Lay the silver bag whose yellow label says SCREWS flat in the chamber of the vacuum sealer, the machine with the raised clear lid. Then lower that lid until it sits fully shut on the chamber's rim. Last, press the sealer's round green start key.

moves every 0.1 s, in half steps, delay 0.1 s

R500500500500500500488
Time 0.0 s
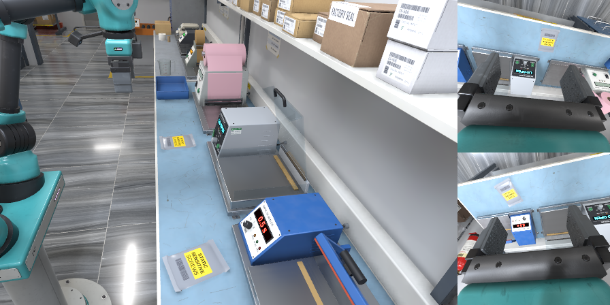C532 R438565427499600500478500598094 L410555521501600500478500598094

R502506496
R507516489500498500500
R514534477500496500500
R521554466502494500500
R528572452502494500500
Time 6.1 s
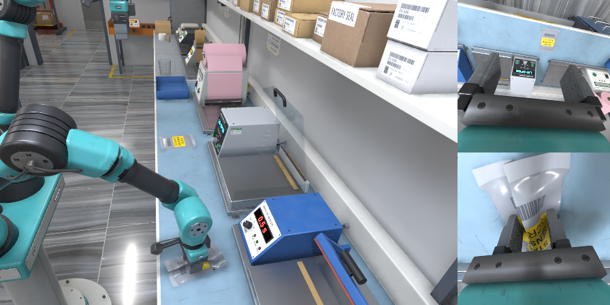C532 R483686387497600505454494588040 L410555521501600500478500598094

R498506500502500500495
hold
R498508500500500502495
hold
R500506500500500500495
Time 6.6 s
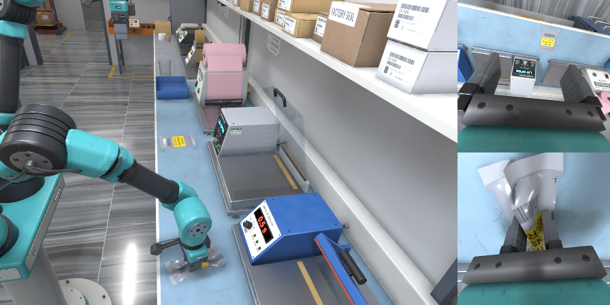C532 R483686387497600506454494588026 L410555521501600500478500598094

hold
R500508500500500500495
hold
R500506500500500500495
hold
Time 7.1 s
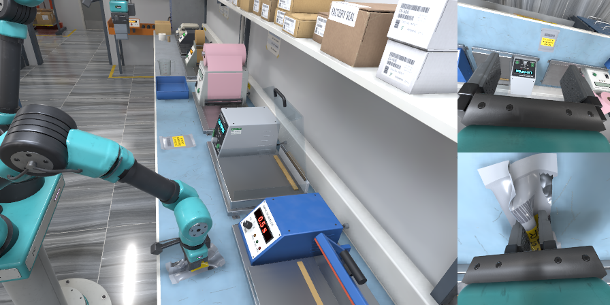C532 R483686387497600506454493588017 L410555521501600500478500598094

R498508498500498500495
hold
hold
R500506500
R500508500500500500496
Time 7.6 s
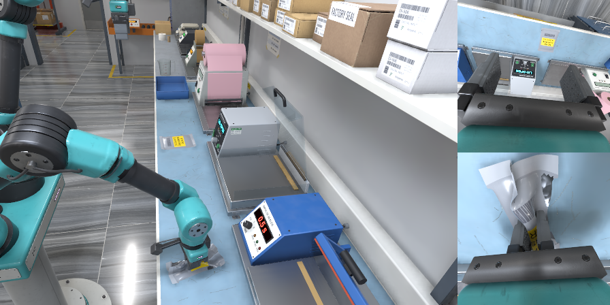C532 R483686387497600506453493588012 L410555521501600500478500598094

hold
hold
hold
R498508500
hold
hold
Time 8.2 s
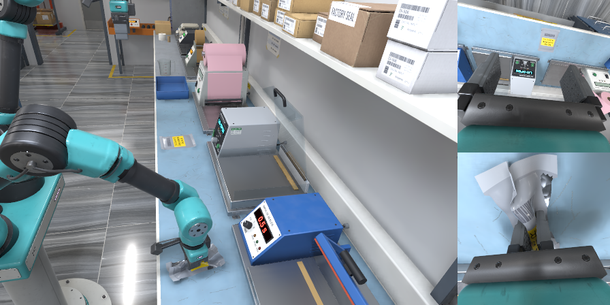C532 R483686387497600506453493588012 L410555521501600500478500598094

hold
hold
hold
R500492502498500500500
R497478506498502500500
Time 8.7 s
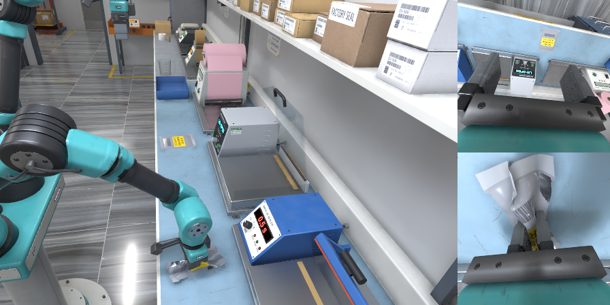C532 R483686387497600506453493588012 L410555521501600500478500598094

R495450514496502498500
R496424522496504498500
R495406536494504497500
R496406550494506496500
R494416568497508494500
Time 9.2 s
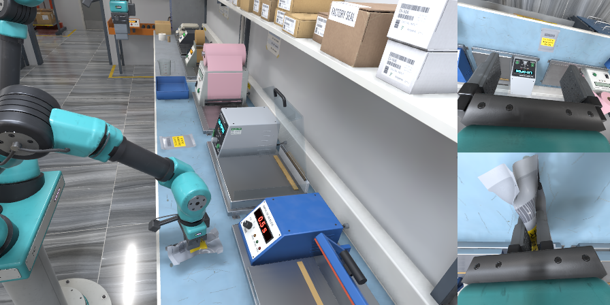C532 R482668394499600502456498590011 L410555521501600500478500598094

R495430582498508496500
R496448596500508496504
R495464604501510494500
R497476610503510492500
R497482608503508494500
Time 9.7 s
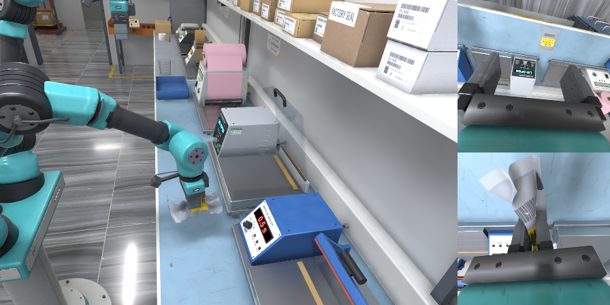C532 R481653418505600500464501593011 L410555521501600500478500598094

R496484612503508494500
R497486608503508494500
R499486608505508492500
R503486609505510492500
R519486606503510488500
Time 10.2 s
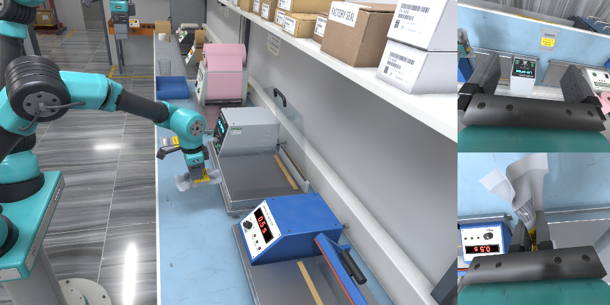C532 R481649448511599503472501596011 L410555521501600500478500598094

R537490602505508484500
R561494590506506480500
R582498573506506476500
R598502555506504474500
R609504541508502473500
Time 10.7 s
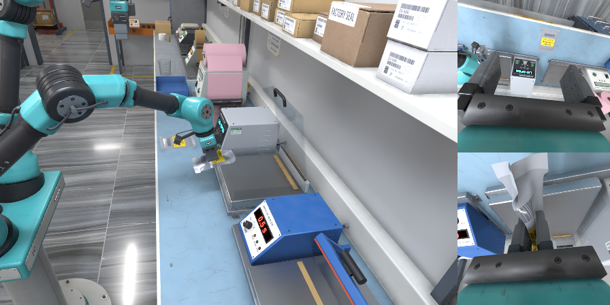C532 R496647472528596505478501598011 L410555521501600500478500598094

R612510532508502473500
R610518529506502472500
R598540524504502480500
R583556517503502490500
R561560511501500494500
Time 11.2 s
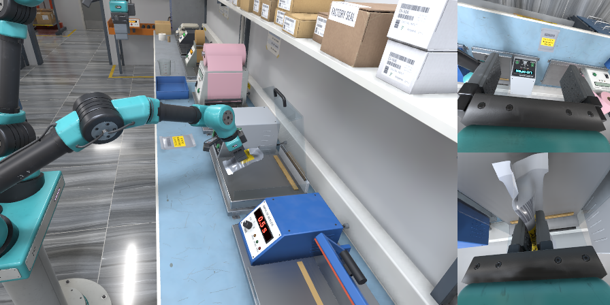C532 R524653481546588509480500598011 L410555521501600500478500598094

R540550503
R526538500
R518530502500500500539
R508516501
hold
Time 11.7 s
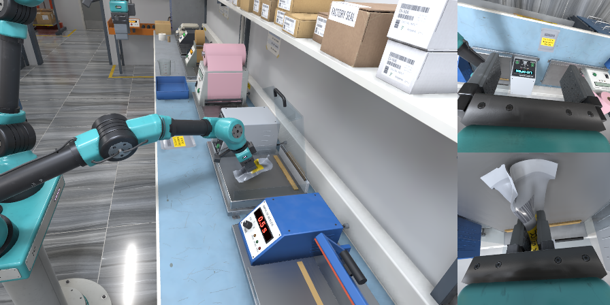C532 R532664482548587509480500598017 L410555521501600500478500598094

hold
hold
hold
hold
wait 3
R496490500
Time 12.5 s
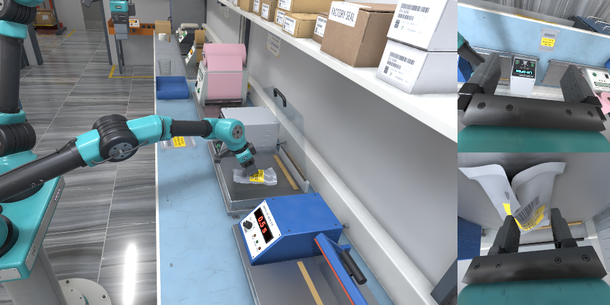C532 R532665482548587509480500598050 L410555521501600500478500598094

R488478497
R476460496
R464448493500500500480
R445438489
R431444486
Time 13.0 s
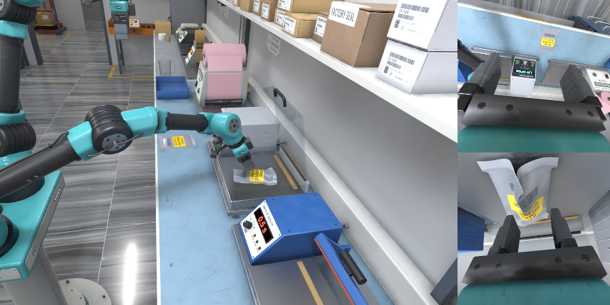C532 R526655481548587509480501598044 L410555521501600500478500598094

R425454484
R433468486
R453480490
R470488493
hold
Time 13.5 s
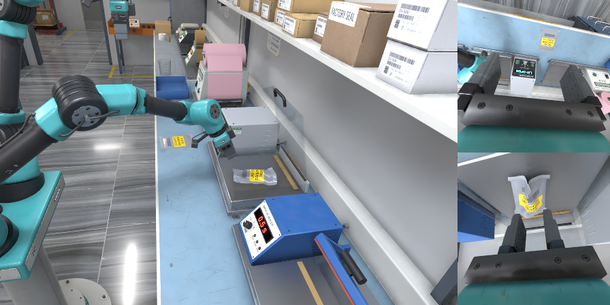C532 R510646478548587509480501598030 L410555521501600500478500598094

R496498500
hold
hold
R512508501500500502470
R522518502
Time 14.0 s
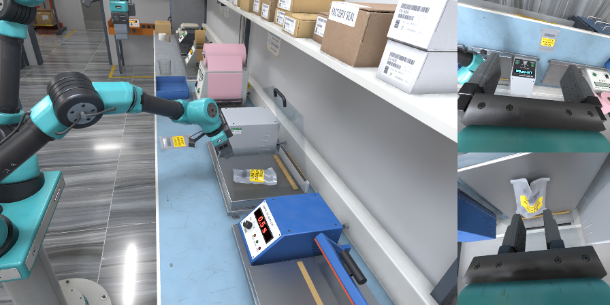C532 R509645477548587509480501598030 L410555521501600500478500598094

R534532501
R540536501
R540542503
R536544503502500500500
R530552503
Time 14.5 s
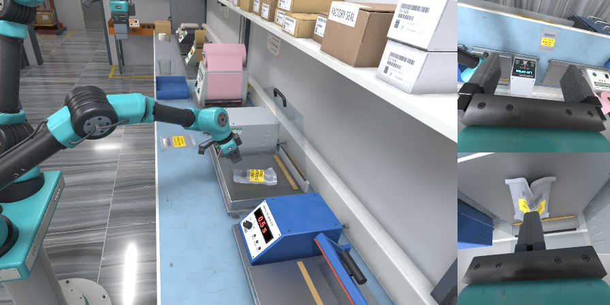C532 R518654478547588509480500598000 L410555521501600500478500598094

R522558502
R514558503
R510550501
R504534500
hold
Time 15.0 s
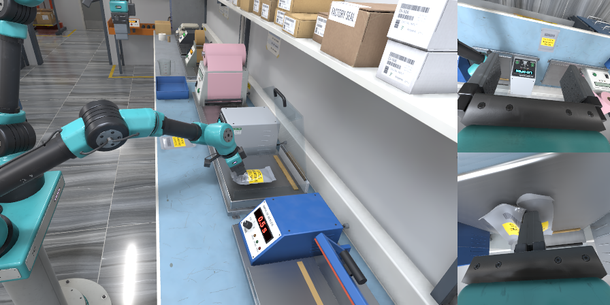C532 R523668478547588510480500598000 L410555521501600500478500598094

R498488500
R496468500
R488438499
R480418496500500500530
R466412497
